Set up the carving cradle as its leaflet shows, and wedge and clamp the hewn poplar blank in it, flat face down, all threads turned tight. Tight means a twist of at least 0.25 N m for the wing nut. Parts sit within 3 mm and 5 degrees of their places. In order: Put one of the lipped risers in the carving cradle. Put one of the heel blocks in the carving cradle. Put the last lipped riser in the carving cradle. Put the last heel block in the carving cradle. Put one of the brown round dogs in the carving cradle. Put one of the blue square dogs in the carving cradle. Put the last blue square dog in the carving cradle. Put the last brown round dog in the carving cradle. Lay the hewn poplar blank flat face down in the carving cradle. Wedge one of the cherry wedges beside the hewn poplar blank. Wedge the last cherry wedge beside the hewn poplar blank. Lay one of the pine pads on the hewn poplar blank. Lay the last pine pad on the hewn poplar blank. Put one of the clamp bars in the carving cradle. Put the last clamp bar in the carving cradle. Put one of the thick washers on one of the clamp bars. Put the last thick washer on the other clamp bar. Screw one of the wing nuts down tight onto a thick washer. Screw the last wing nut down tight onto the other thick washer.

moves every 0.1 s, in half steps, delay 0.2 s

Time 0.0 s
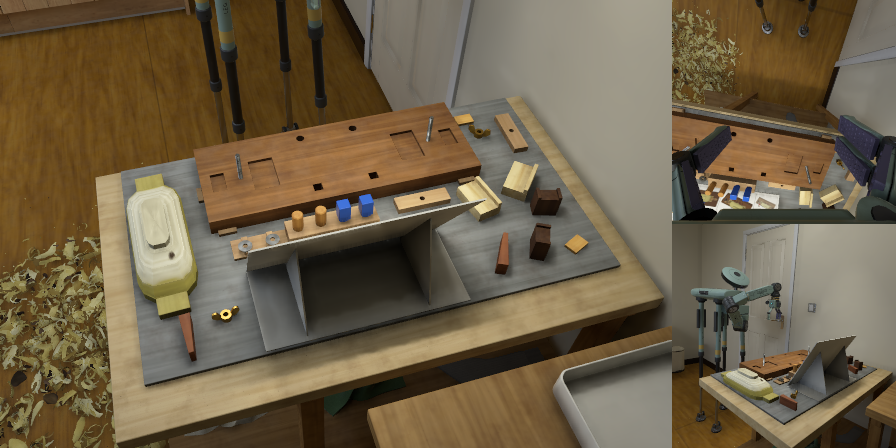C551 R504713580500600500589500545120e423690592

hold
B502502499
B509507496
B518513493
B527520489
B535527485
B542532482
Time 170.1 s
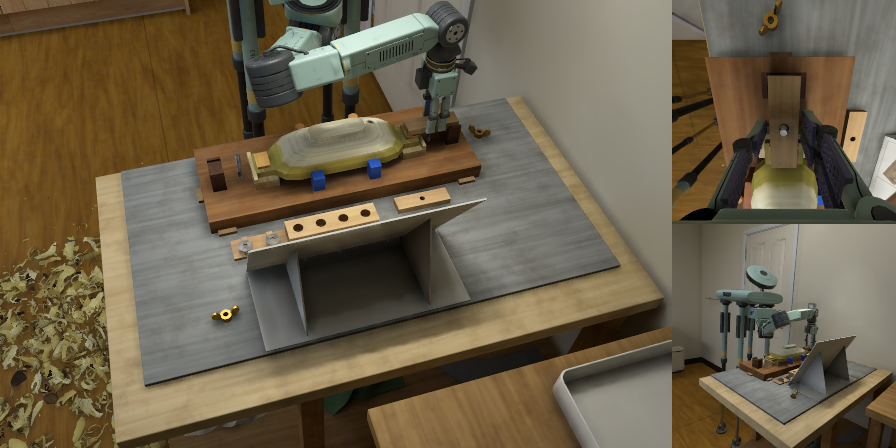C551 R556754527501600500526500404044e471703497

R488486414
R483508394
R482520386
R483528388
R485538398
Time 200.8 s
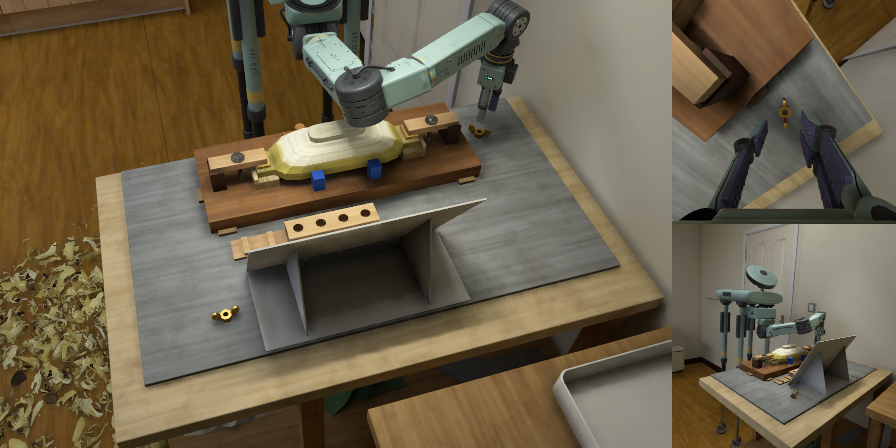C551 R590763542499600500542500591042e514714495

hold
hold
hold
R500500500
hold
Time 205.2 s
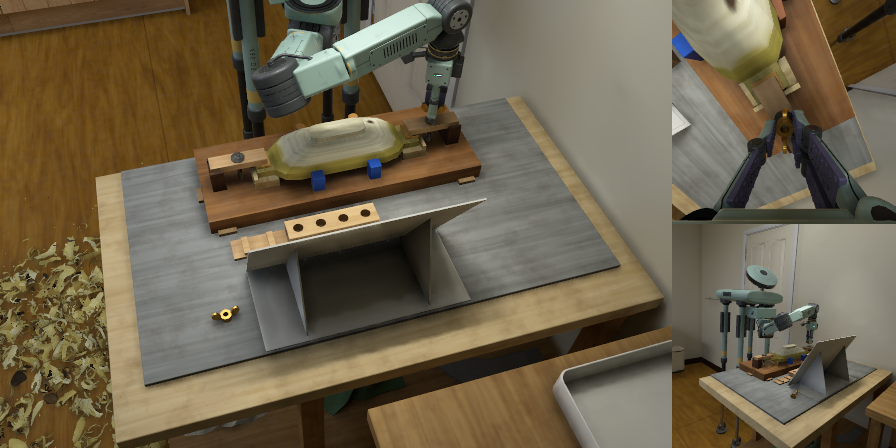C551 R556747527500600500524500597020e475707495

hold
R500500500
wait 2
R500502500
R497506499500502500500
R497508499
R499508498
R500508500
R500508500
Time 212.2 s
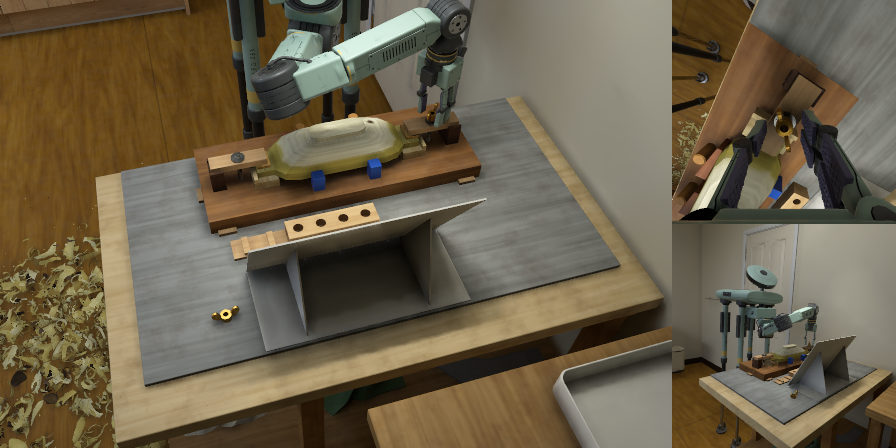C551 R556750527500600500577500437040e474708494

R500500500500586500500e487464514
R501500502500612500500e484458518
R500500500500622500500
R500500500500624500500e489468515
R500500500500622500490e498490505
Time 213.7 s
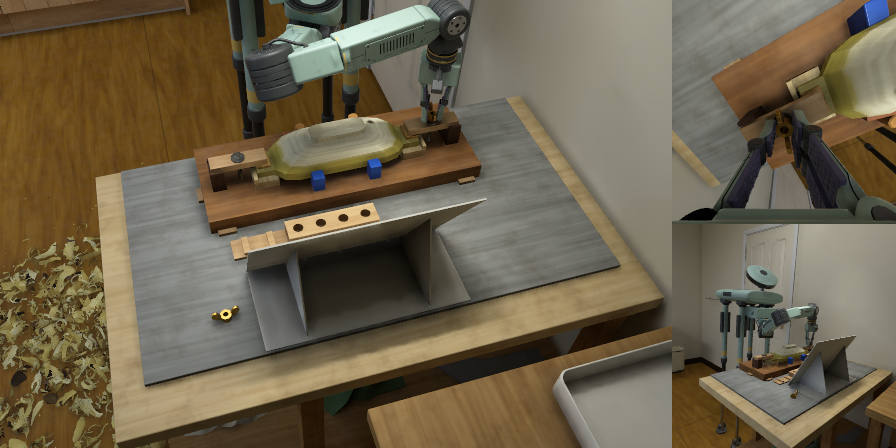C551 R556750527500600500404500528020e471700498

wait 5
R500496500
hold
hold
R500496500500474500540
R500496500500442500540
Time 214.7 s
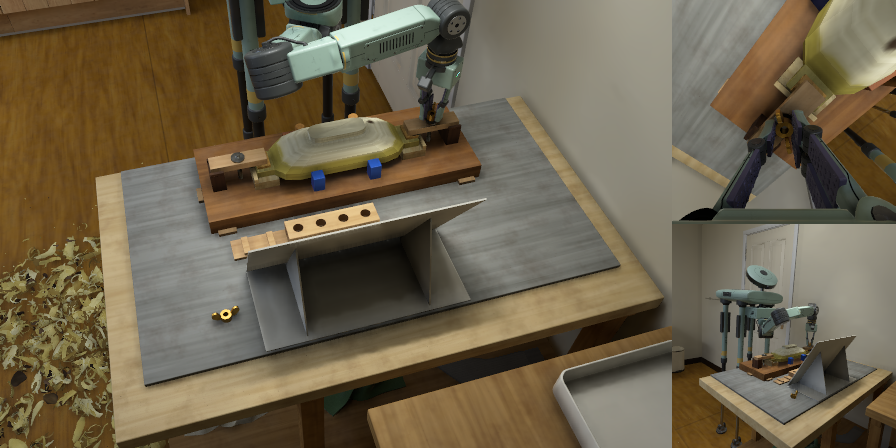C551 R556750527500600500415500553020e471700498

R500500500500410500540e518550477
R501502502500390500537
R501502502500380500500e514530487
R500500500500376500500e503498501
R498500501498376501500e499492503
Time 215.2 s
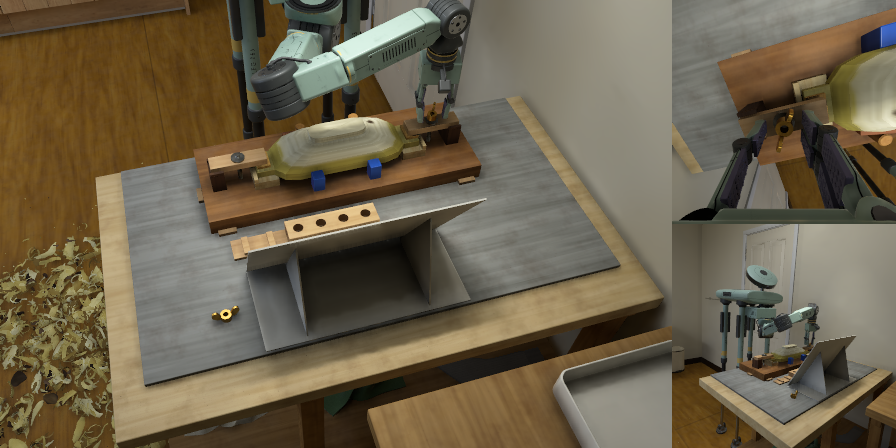C551 R556750528500600501400500499045e474708494

R498500501500376500500e502502499
R500500500500378500500e500500500
R500500500500378500500e499494503
R498500501500376500500e498498501
R498500501500374500460e498498501
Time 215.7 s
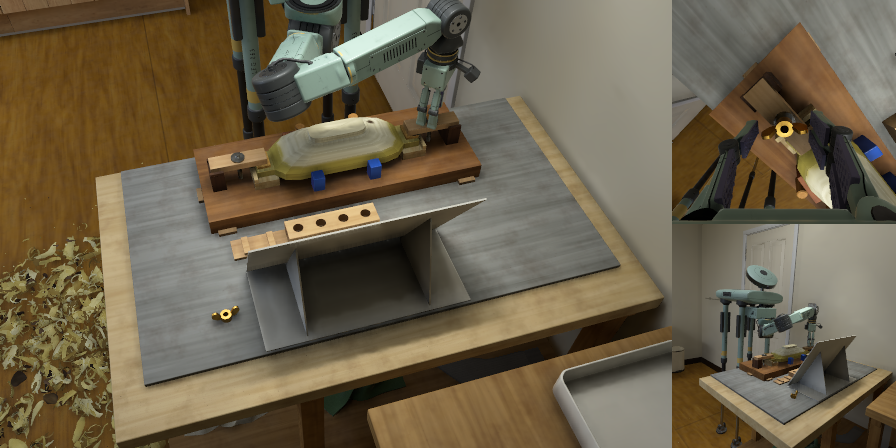C551 R556750528500600500466500406065e475709494

R499500498500376500460e496496502
R499500498500378500460e497502499
R500500500502400499460e496496502
R500500500500430500464
R500500500500484500500e495488504
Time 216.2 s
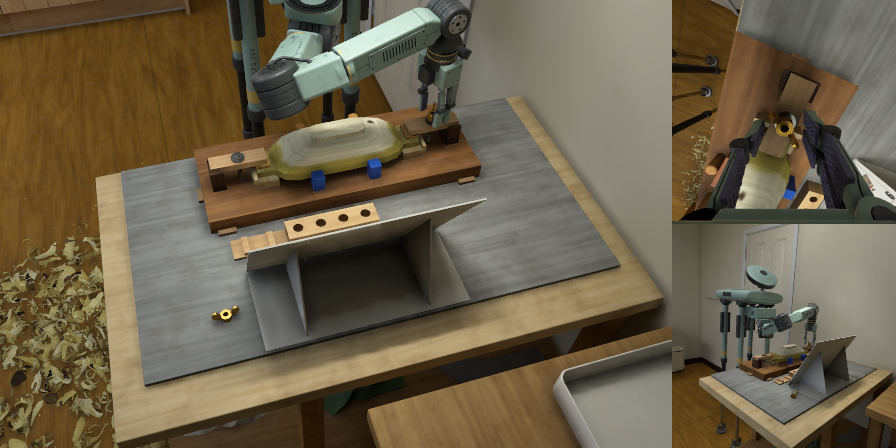C551 R556750528500600500561500421049e474708494

R500500500500538500500
R500500500500584500500e487468514
R498500501500610500500
R500500500500624500500e489470515
R501500502500628500500e495482509
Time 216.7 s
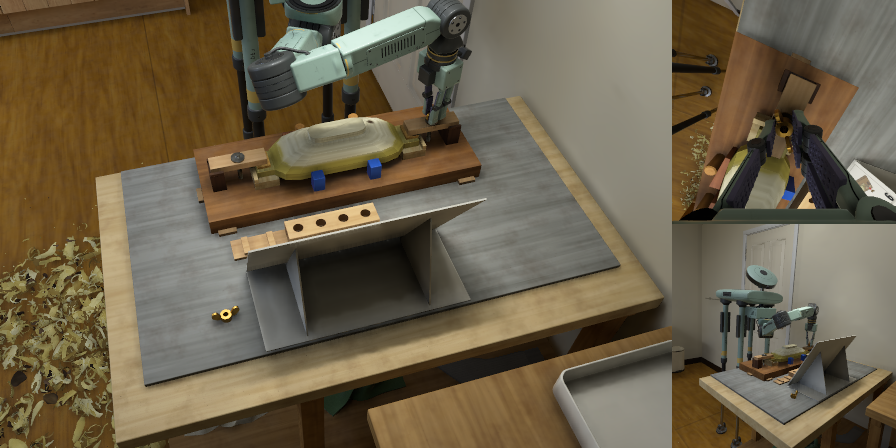C551 R556750528500600500553500415020e473704496

R500500500501626502490e502500499
R501500502501626502500e503496501
R500500500500622500500e501496502
R500500500500624500500e500500500
R500500500500626500500e505510496
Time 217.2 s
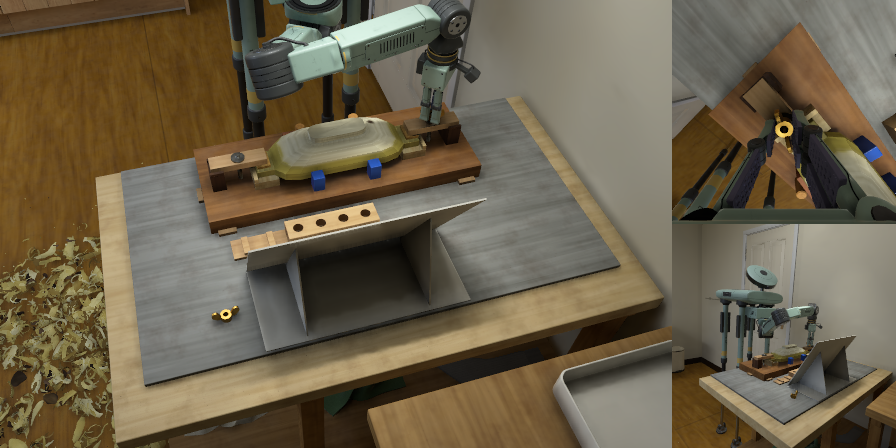C551 R556750528500600500448500415020e471700498

R500500500500624500500e504504498
R500500500501626502500e501496502
R500500500501620502500e502500499
R500500500500600500500e501496502
R500498500500576500500
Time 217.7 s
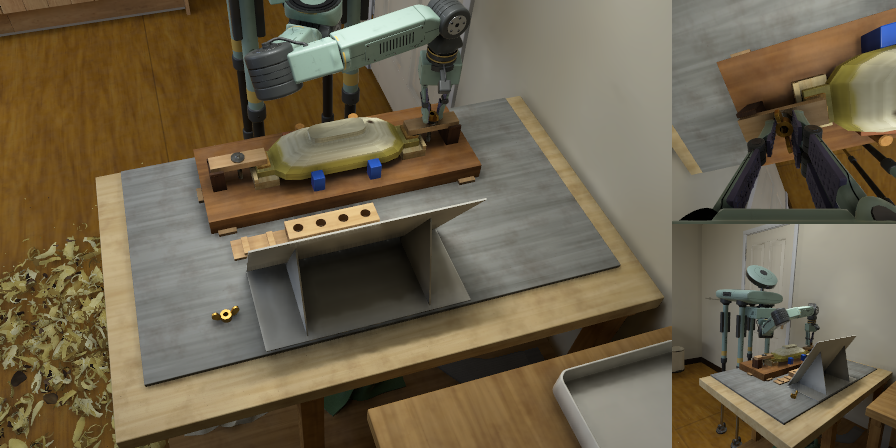C551 R556750527500600500400500510020e471700498

R502498499500544500500
hold
hold
hold
R500498500500472500540
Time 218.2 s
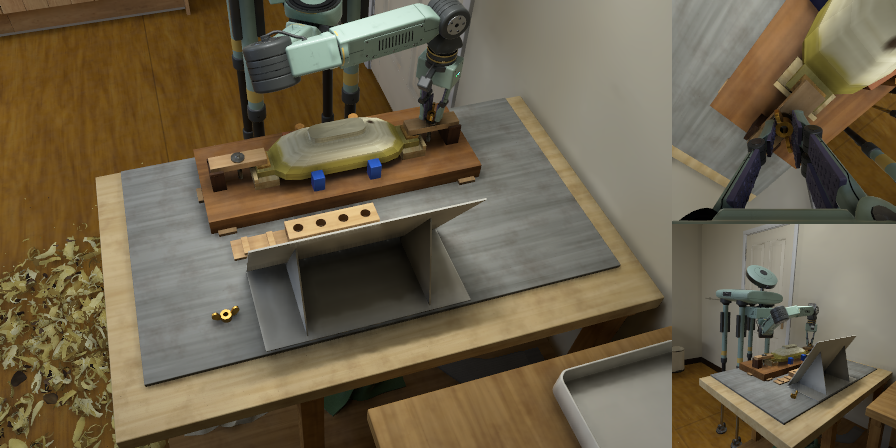C551 R556750527500600500415500553020e470697499

R500498500500442500540e512536482
R500500500500410500540
R501502502500390500539
R501502502500378500500e517538484
R500500500500380500500e510518493
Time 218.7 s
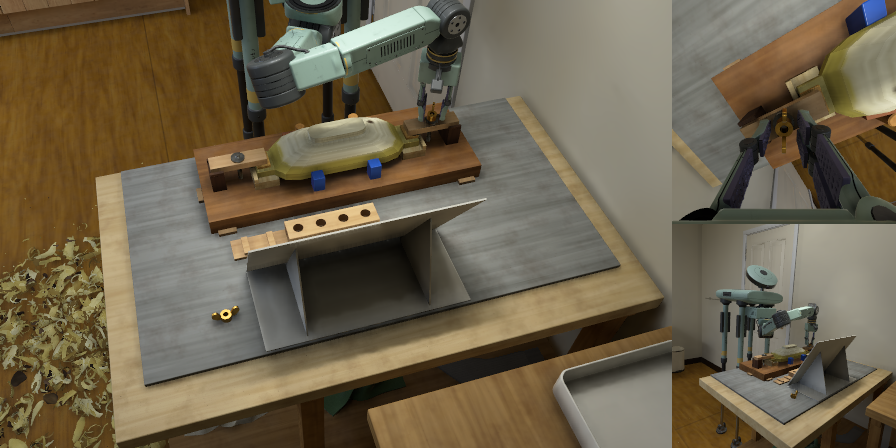C551 R556750527500600500400500508038e472703496

R500500500500378500500e504504498
R500500500500376500500e498496501
R498500501500378500500e498496501
R498500501499378498500e500502500
R500500500499376498500e498498501
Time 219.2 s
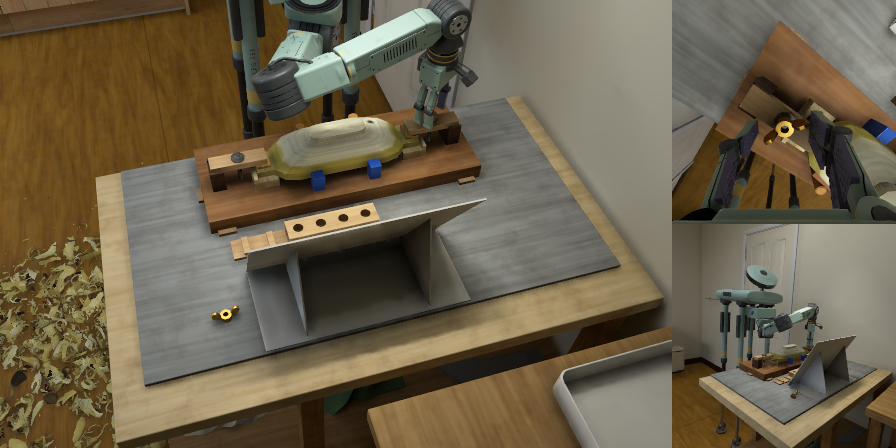C551 R556750528500600501447500415065e475708494

R500500500500374500460e499504498
R498500501500378500460e498498501
R499500498500380500460e502504499
R499500498500400500460e497492503
R500500500500428500460
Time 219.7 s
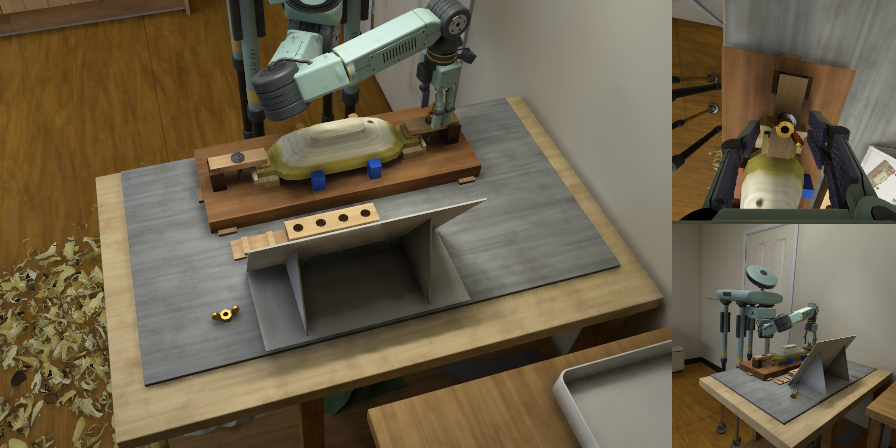C551 R556750528500600500552500414058e474709494

R500500500500482500468e493488505
R500500500500538500500
R500500500500586500500e487466514
R499500503500612500500
R498500501500622500500e491470515
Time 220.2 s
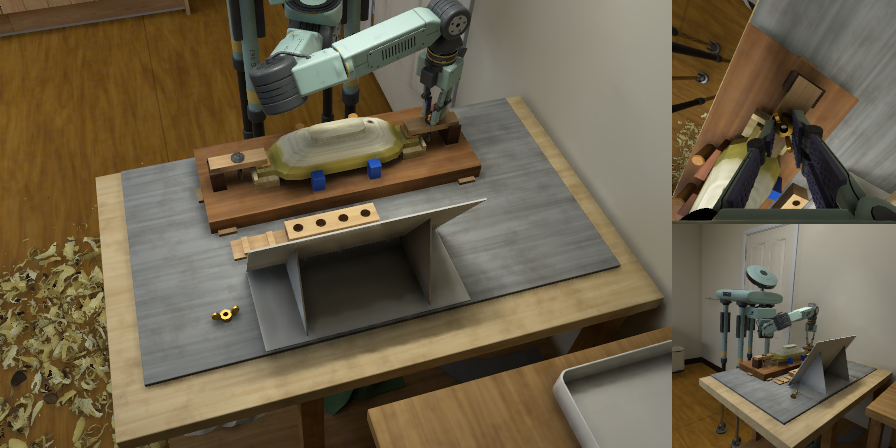C551 R556750527500600500568500427021e473706495

R501500502500626500500e495482509
R500500500501626502490e502500499
R501500502501622502500e502500499
R500500500500624500500e500500500
R500500500500622500500e500500500
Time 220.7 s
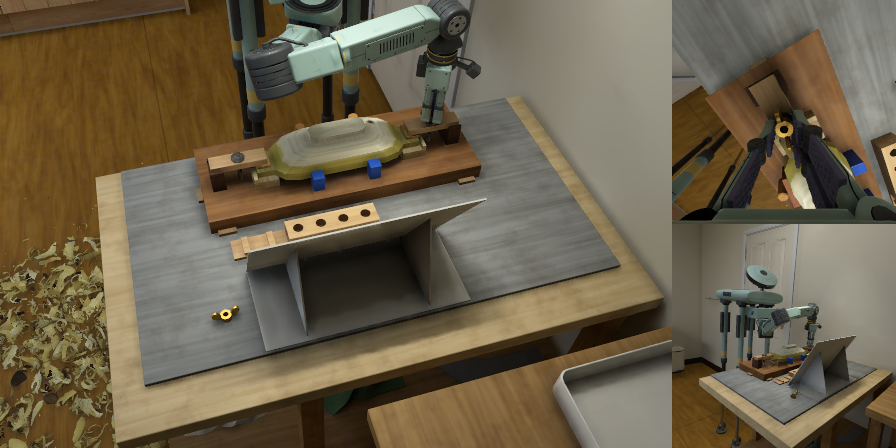C551 R556750528500600500466500406020e471700498

R500500500500622500500e502500499
R500500500500624500500e499494503
R500498500500622500500e501498502
R500498500500620500500e500502500
R500498500500600500500e502502499
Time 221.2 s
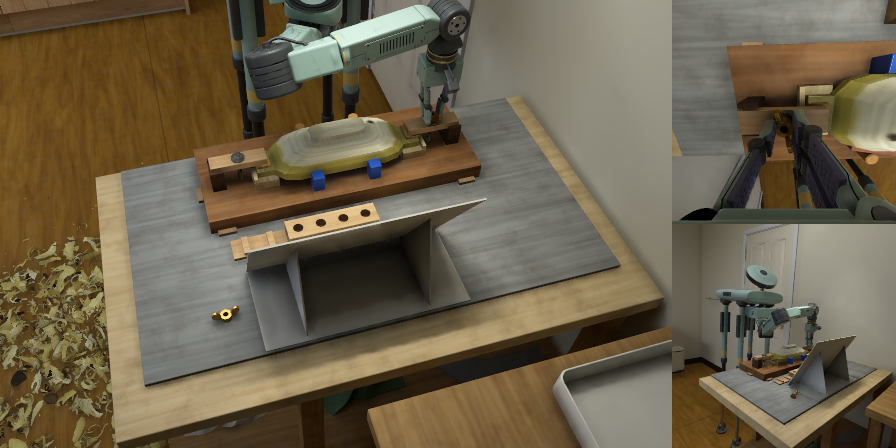C551 R556750528500600500403500476020e471700498

R502498499500578500500
R502498499500544500500
R500498500500518500500
hold
hold
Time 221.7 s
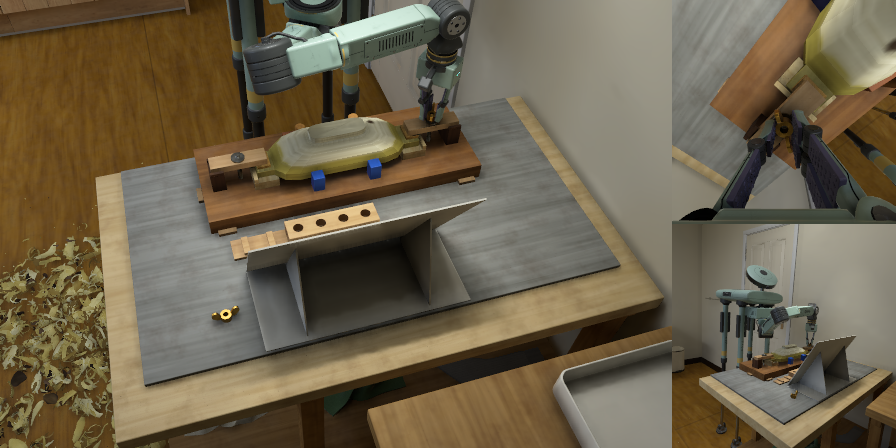C551 R556750527500600500415500553020e471698499

R502498499500472500540
R500498500500442500540e514538481
R500500500500410500540
R500502500500388500538
R501502502500380500500e514530487
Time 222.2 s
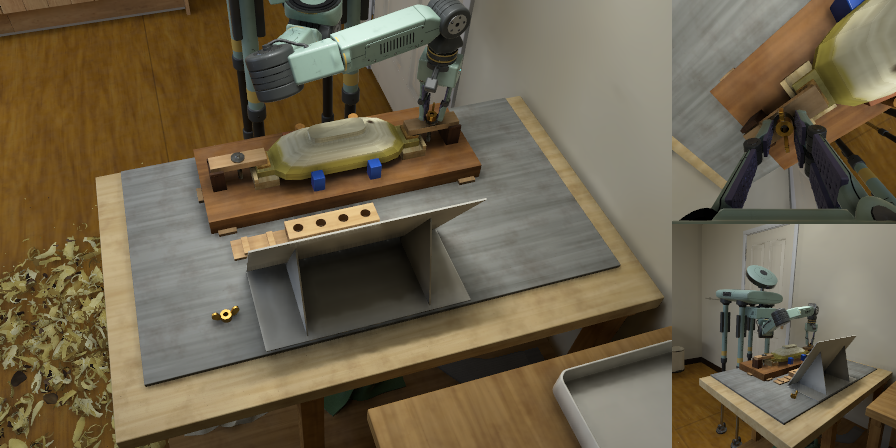C551 R556750527500600500404500529030e472701498

R499500503500378500500e506506498
R498500501500378500500e506506498
R498500501500376500500e502504499
R500502500500374500500e502502499
R500500500500378500500e502502499
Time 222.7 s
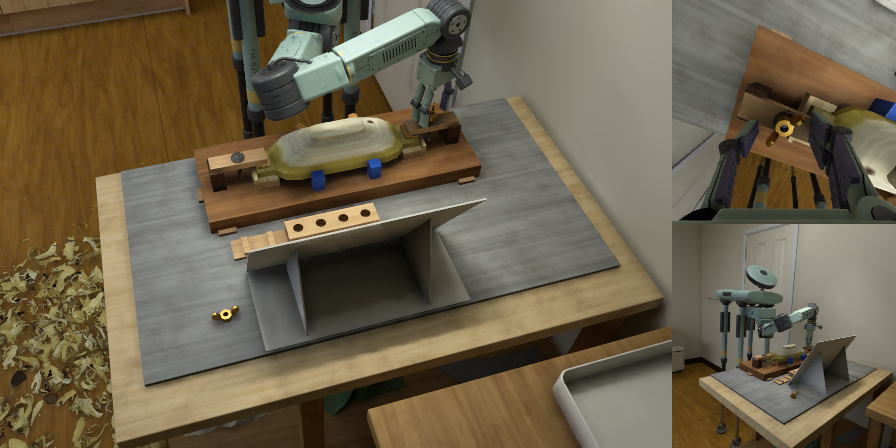C551 R556750528500600501430500429065e474708494

R500500500500376500500e500498500
R497500499500374500460e500502500
R497500499499376498460e496498502
R500500500499380498460e499506498
R500500500500400500460e497492503
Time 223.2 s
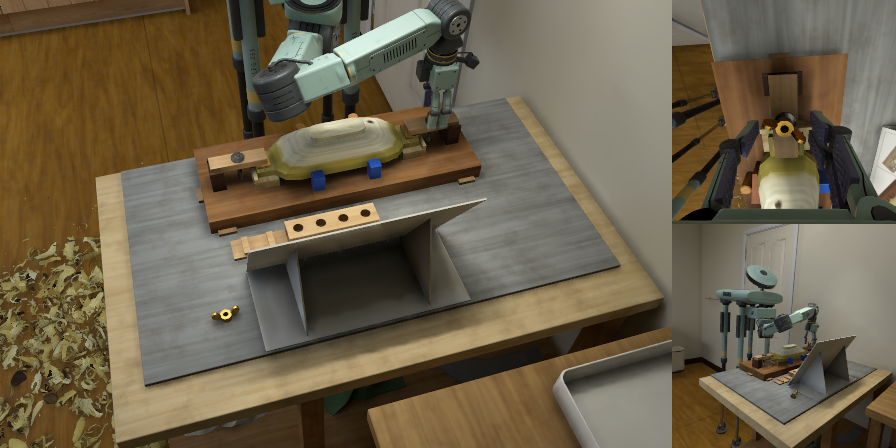C551 R556750528500600500533500405061e475709494

R500500500501430502463
R499500498500484500500e495490504
R500500500500540500500
R498500501500584500500e487466514
R499500503500612500500
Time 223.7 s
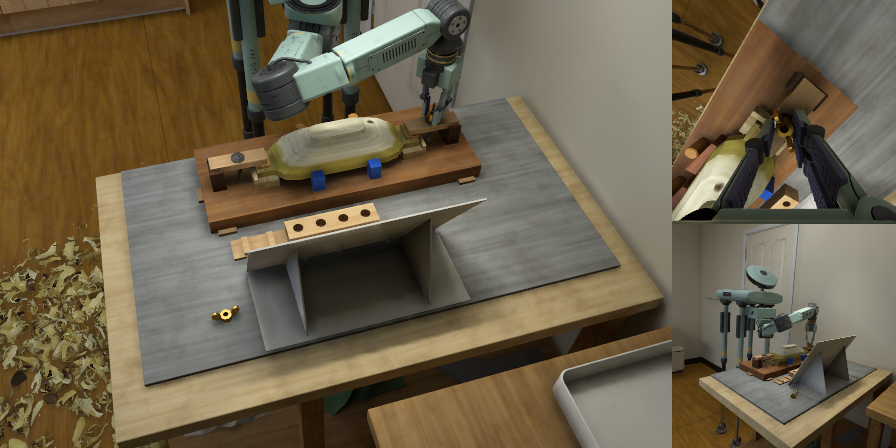C551 R556750527500600500578500437021e474708494

R501500502500624500500e491468515
R501500502501626502500e495480509
R501500502501626502490e499492503
R501500502500624500500e500500500
R501500502500624500500e502502499
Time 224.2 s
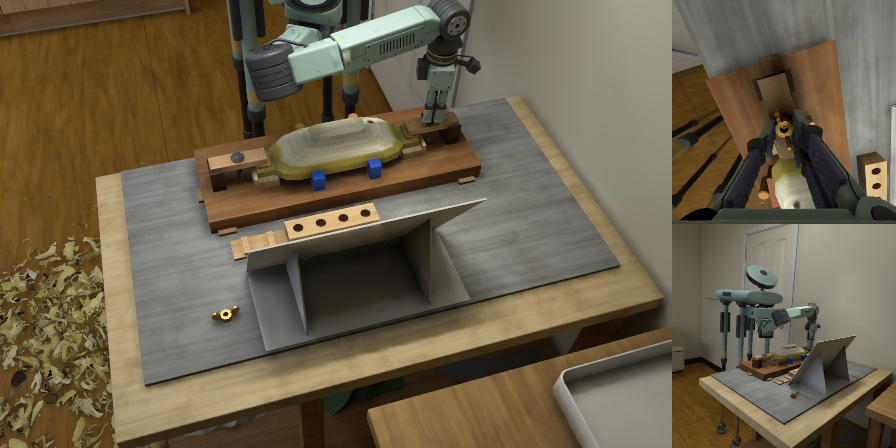C551 R556750528500600500488500401020e471700498

R500500500500624500500e501506497
R500500500500624500500e502502499
R502500499500622500500e501496502
R502498499500624500500e503498501
R502498499501620502500e502500499
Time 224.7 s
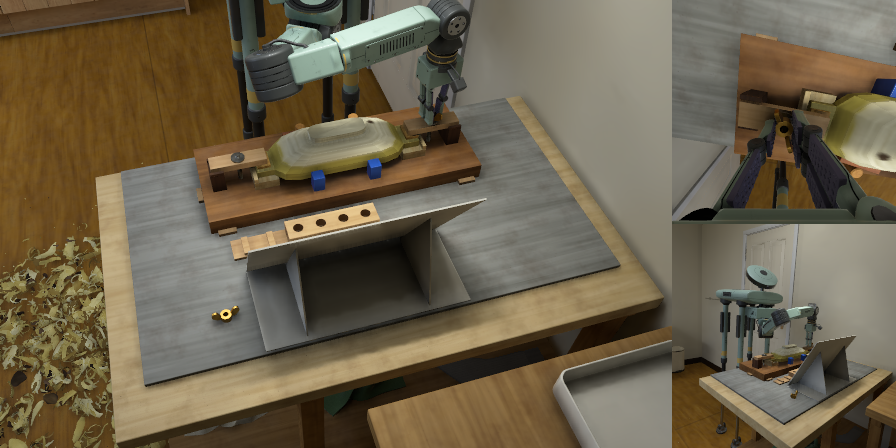C551 R556750528500600500406500466020e471701498

R502498499501600502500e501502497
R500498500500576500500
R500498500500544500500
hold
hold
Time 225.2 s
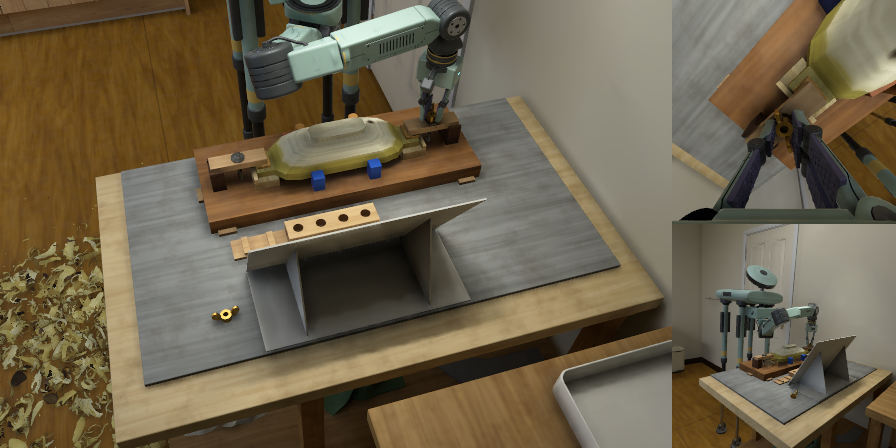C551 R556750527500600501414500550020e471700498

hold
R500498500500474500540e507518491
R500498500500442500540
R500500500500412500540
R500502500500390500540
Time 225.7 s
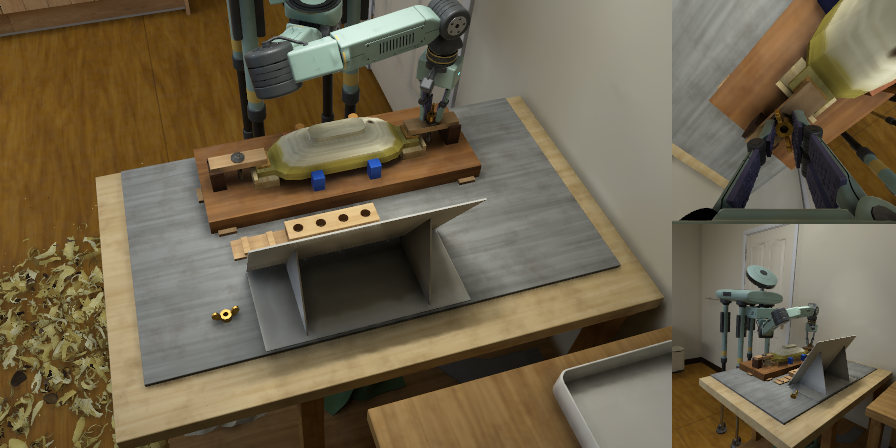C551 R556750528500600501409500542022e471700498

R501502502500380500500e513534486
R500500500500378500500e505510496
R498500501499378498500e503502501
R498500501499376498500e498500501
R500500500500378500500e499492503
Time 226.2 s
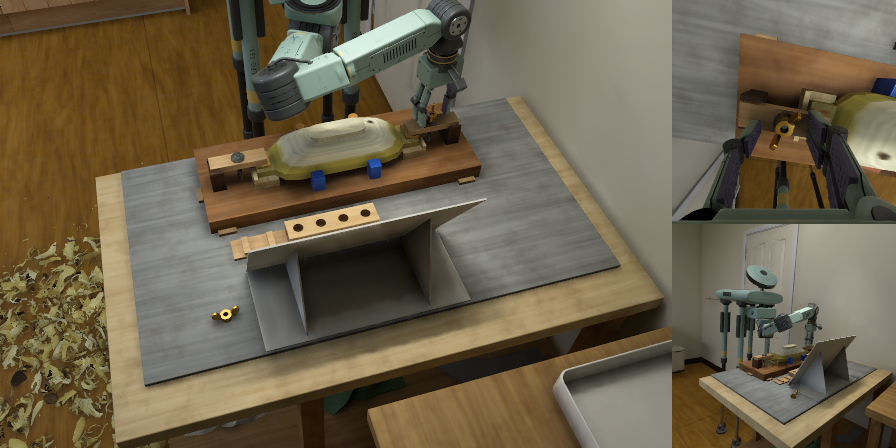C551 R556750528500600501416500446063e474708494

R500500500500374500500e504504498
R500500500500376500500e501506497
R500502500500376500460e503508497
R498500501500378500460e496494502
R498500501500382500460e495490504
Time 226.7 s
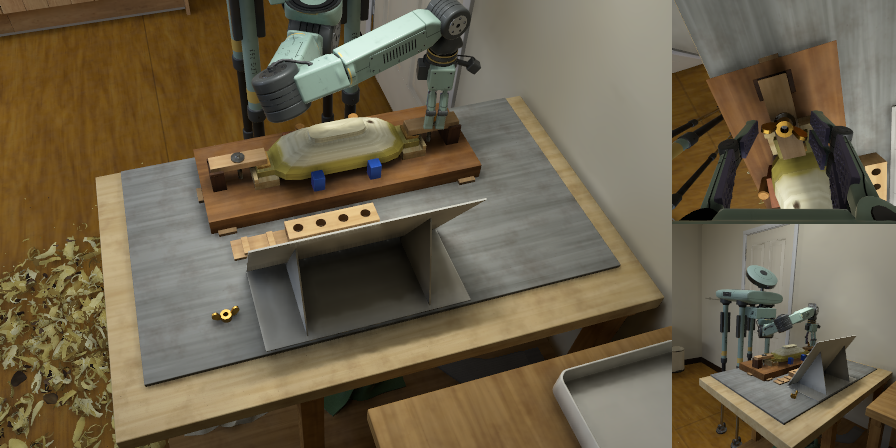C551 R556750528500600500511500401065e475709494

R497500499500398500460e493492503
R500500500500428500461
R502500499500482500500
R502500499500538500500
R500500500500586500500e487466514
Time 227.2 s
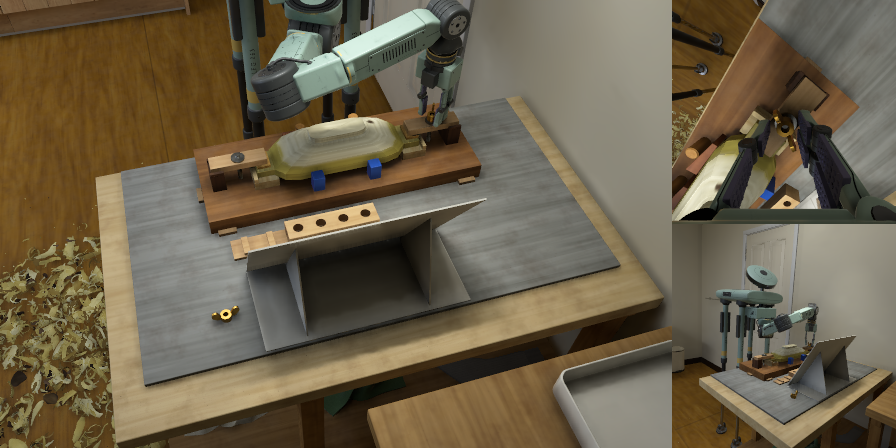C551 R556750528500600500582500442031e474709494

R498500501500612500500
R498500501500622500500e486460519
R501498502500624500500e492474512
R501498502500626500490e499494503
R501498502500624500500e503498501
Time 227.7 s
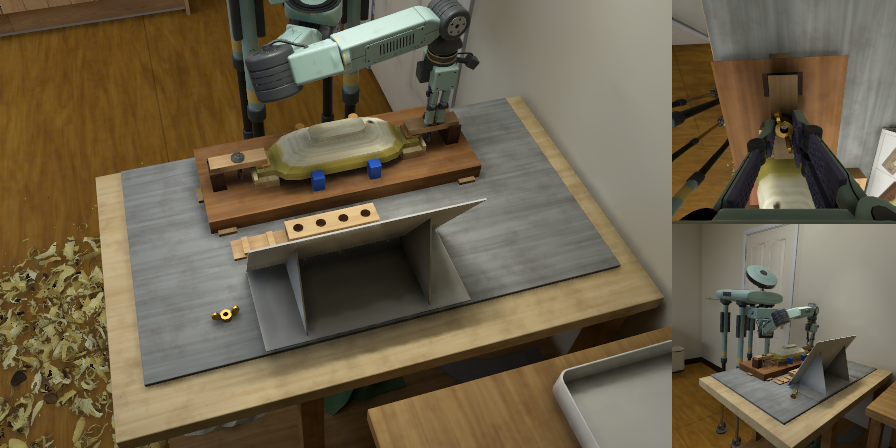C551 R556750528500600500511500401020e471701498

R500498500501622502500e504504498
R500498500501624502500e504502498
R500498500500626500500e501496502
R500498500500624500500e501496502
R500498500500624500500e503508497
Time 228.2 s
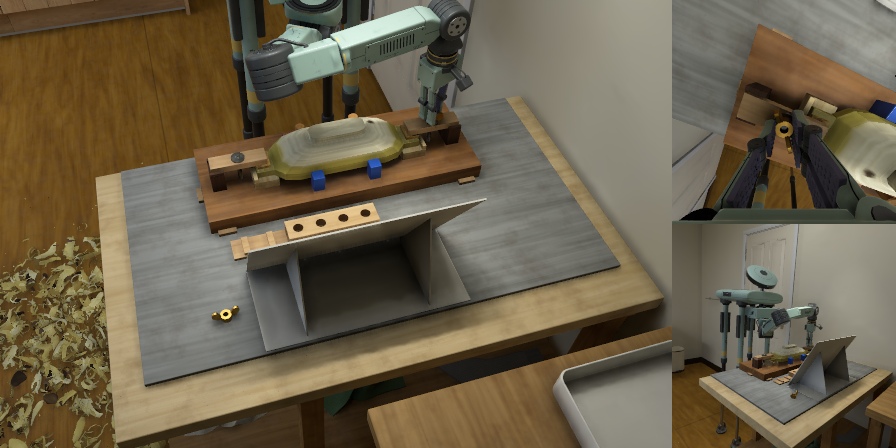C551 R556751528500600501416500446020e471700498

R500498500500620500500e505510496
R500498500501600502500e504502498
R502498499501578502500
R502498499500544500500
R500498500500516500500
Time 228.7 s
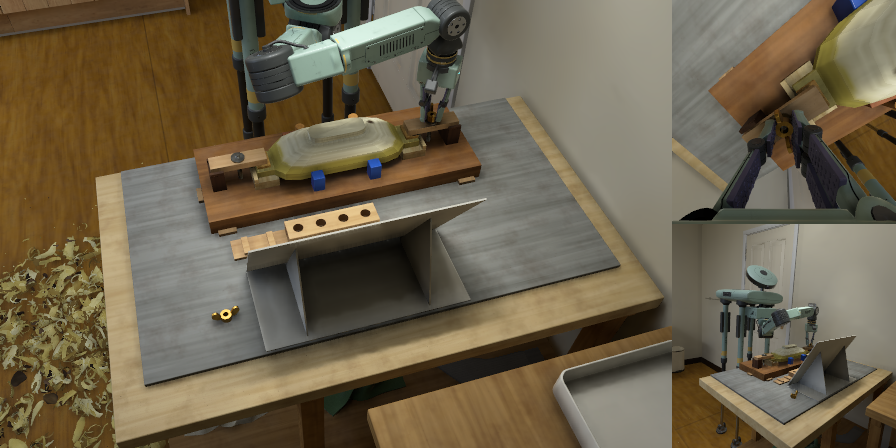C551 R556751527500600500409500542020e471701498

hold
hold
R500498500500474500540e507520491
R500498500500442500540
R500500500500412500540
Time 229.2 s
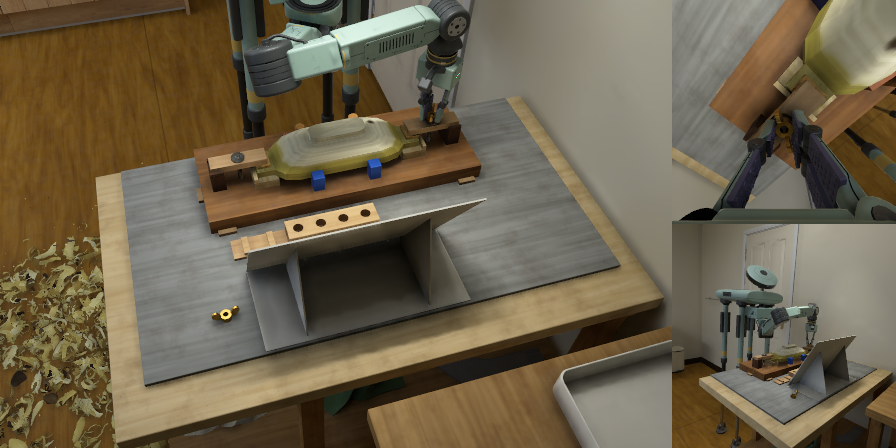C551 R556751527500600500414500552020e471699499

R500502500500390500538
R501502502500380500500e513532486
R501500502500374500500e507510495
R499500503500376500500e502502499
R498500501500378500500e500502500
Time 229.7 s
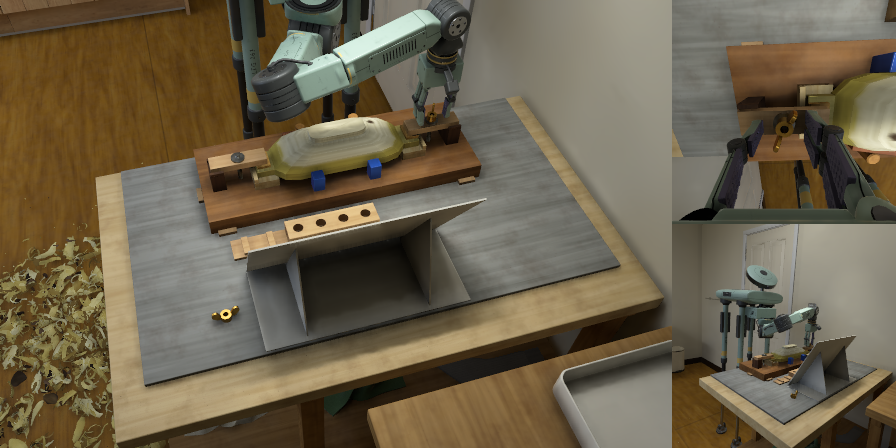C551 R556750527500600501403500477053e474709494

R499500498500374500500e496494502
R500500500500376500500e498496501
R498500501500376500500e500500500
R498500501499376498460e496498502
R499500498499376498460e494496502
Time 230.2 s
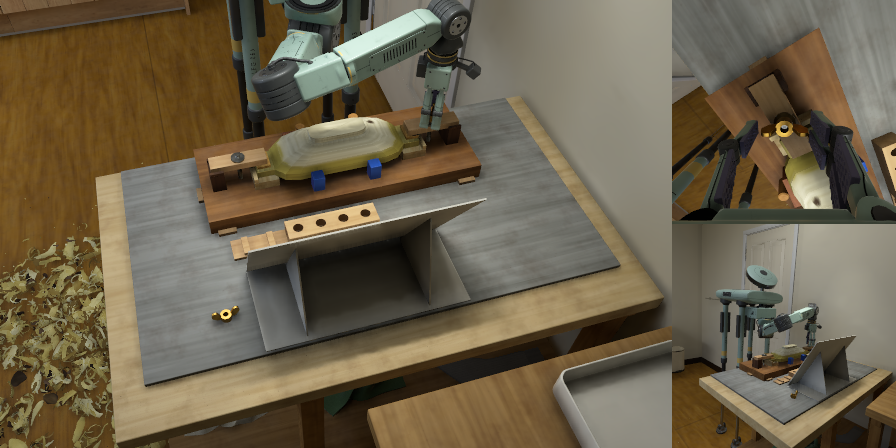C551 R556750528500600500477500403065e474708494

R500500500500380500460e502502499
R500500500500400500460e505512496
R500500500500426500460e499494503
R500500500500484500467e488470512
R500500500500540500500e488466514
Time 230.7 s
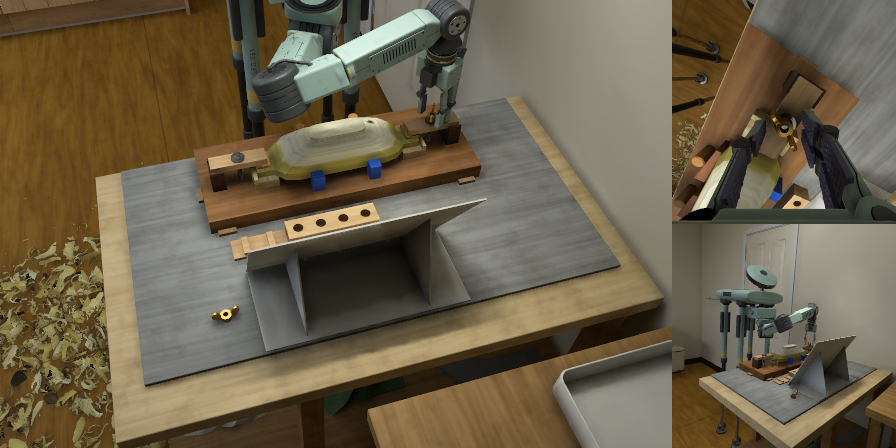C551 R556750528500600500577500436041e474709494

R500500500500586500500e488468514
R498500501503610501500
R498500501501622502500e490472513
R500500500500624500500e499488507
R501500502500622500490e502502499
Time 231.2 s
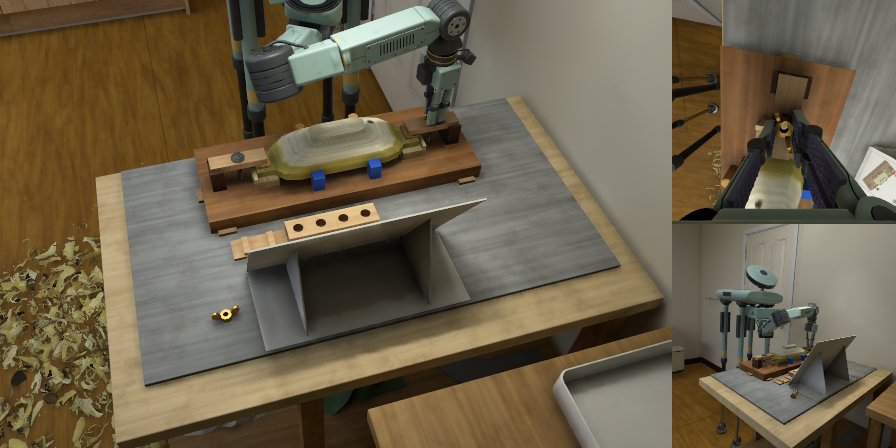C551 R556750528500600501532501405020e471701497

R501500502500626500500e501504497
R500500500500622500500e500500500
R500500500500624500500e500500500
R500500500500624500500e505508496
R500500500501624502500e505508496
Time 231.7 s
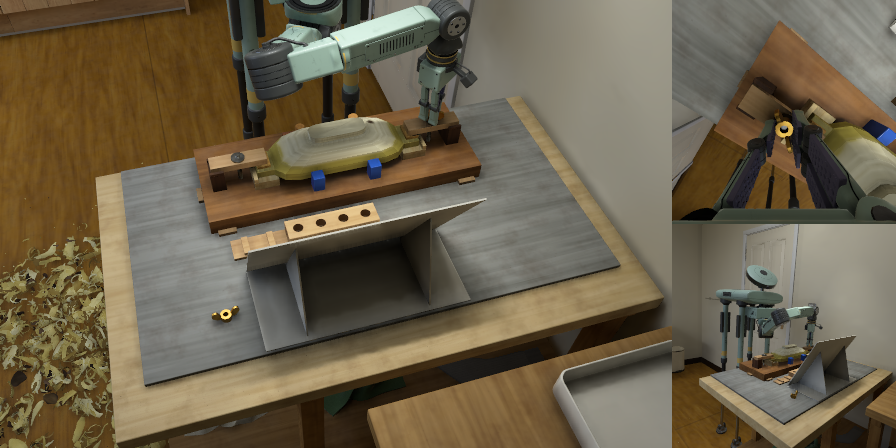C551 R556751528500600500430500429020e471700498

R500500500501622502500e501496502
R500500500500620500500e501498502
R500500500500604500500e498490505
R500500500500576500500
R500500500500544500500
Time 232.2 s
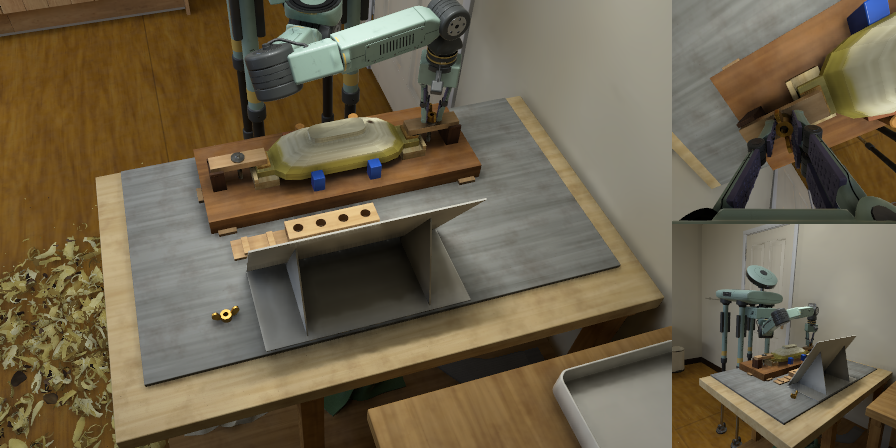C551 R556751527500600500404500528020e471700498

R500500500500516500500
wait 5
R502502499
hold
hold
R500502500500474500540
R500502500500442500540
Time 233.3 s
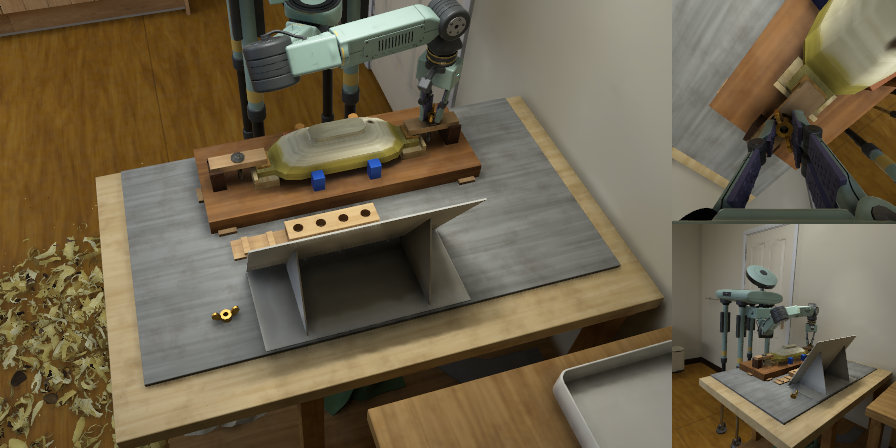C551 R556751527500600500415500553020e470697500

R500502500500412500540e518552475
R501500502500390500540
R501500502500380500500e519548479
R500500500500376500500e511526489
R498500501500374500500e502502499
